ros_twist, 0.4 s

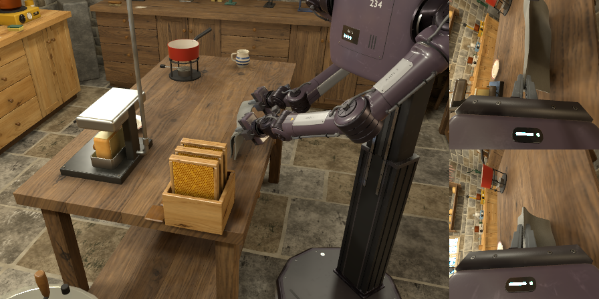R 123 -514 945, 3 -88 -48, -42 42 -80, 5. L 291 -346 946, 5 -87 -49, -43 43 -80, 5. Camera 1003 752 1681, -43 -73 -53, -86 51 0

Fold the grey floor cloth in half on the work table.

right_twist: {linear: {x: -0.078, y: 0.077, z: -0.089}, angular: {x: -0.02, y: -0.01, z: -0.01}}
right_gripper: {position: 0.000}
left_twist: {linear: {x: -0.080, y: 0.079, z: -0.089}, angular: {x: -0.02, y: -0.02, z: 0.00}}
left_gripper: {position: 0.003}
